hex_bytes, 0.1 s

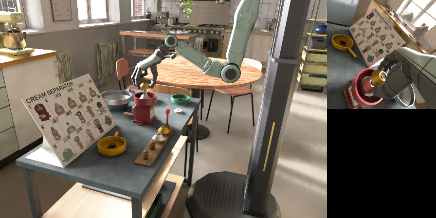R -86 392 1282, -8 100 -2, -96 -8 -28, 51, tips 20 21 149, 31 90 150, 8 91 150, -14 52 67. Base. Camera 599, 1 38 93, 100 -3 0

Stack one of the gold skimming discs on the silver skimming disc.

7FF7F688E7F980C800AFA800800800800800800800800800800800800800800800
